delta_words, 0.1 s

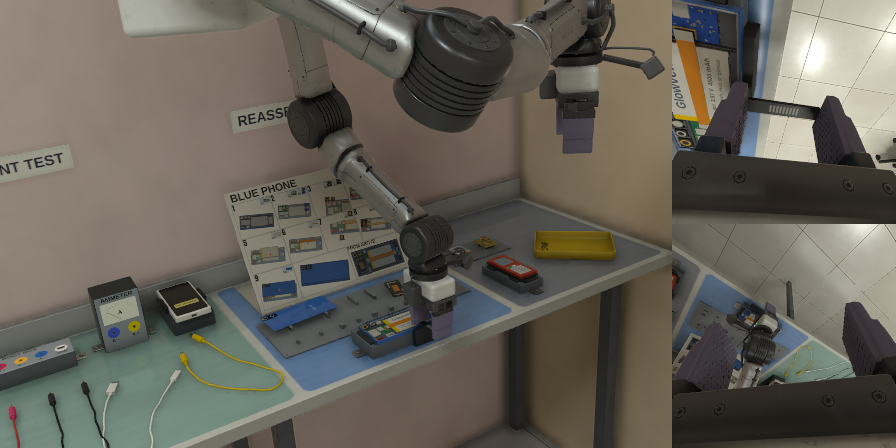R 319 279 983, 0 100 0, -21 0 -98, 94. L 115 662 1141, 0 100 0, 48 0 -88, 58. Camera 721, -3 36 93, 100 10 0

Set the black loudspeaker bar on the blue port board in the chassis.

R right 0 L right 4 up 1 away 36 close 4
